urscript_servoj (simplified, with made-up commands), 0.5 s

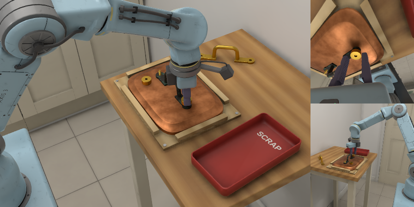R joints 42 32 43 100 -44 69 -165, 547 -106 63, 0 0 -100, -40 -91 0, 33. Torso joints 373. Camera 198 -744 709, 29 69 -67, 89 -45 -8
servoj([0.7363, 0.5570, 0.7510, 1.7385, -0.7671, 1.1959, -2.8793])
rq_move(140)
set_torso([0.373])

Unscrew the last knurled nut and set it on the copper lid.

servoj([0.6534, 0.4944, 0.6252, 1.7507, -0.6609, 1.1790, -2.3468])
